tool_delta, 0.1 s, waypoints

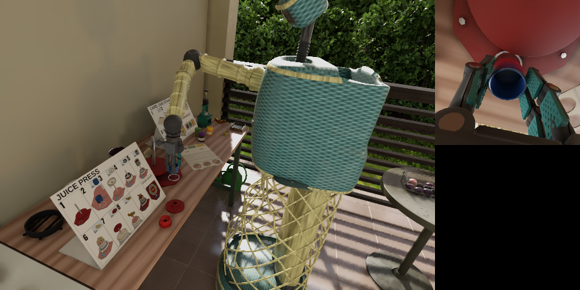R -169 694 1058, 0 100 0, 35 0 94, 47. Base. Camera 774, 4 47 88, 100 -8 0

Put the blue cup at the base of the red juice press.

R502499532500500500490 B500500500
